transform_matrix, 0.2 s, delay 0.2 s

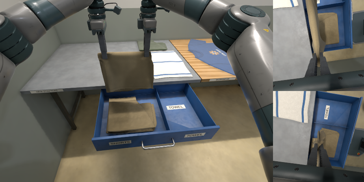R 736 -133 1022, 0 0 -100, -100 1 0, 8. L 739 76 1022, 0 0 -100, -100 2 0, 10. Base. Head -7 41. Camera 141 -11 1304, 74 -9 -66, -12 -99 0
right matrix: -0.014 -1.000 0.002 0.736 -1.000 0.014 -0.002 -0.133 0.002 -0.002 -1.000 1.022; gripper: 0.008
left matrix: -0.017 -1.000 0.001 0.739 -1.000 0.017 0.002 0.076 -0.002 -0.001 -1.000 1.022; gripper: 0.010
base: 0.000 0.000 0.000
head: -0.120 0.721

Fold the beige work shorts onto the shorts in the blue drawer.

right matrix: -0.014 -1.000 0.000 0.733 -1.000 0.014 -0.003 -0.134 0.003 0.000 -1.000 0.998; gripper: 0.007
left matrix: -0.017 -1.000 -0.002 0.736 -1.000 0.017 0.001 0.075 -0.001 0.002 -1.000 0.998; gripper: 0.008
